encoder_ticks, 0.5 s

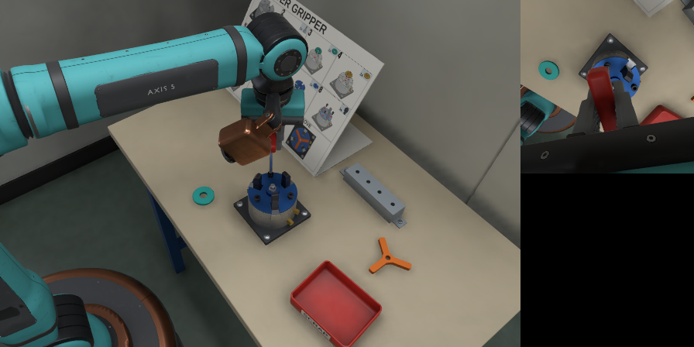R joints -1 -5 101 0 84 119, 603 11 186, 0 0 -100, 89 -46 0, 17. Camera 324 -507 840, 27 55 -79, 90 -44 0
2035,1987,3193,2049,3009,3399,17

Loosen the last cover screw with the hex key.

2036,1986,3193,2049,3008,3657,1
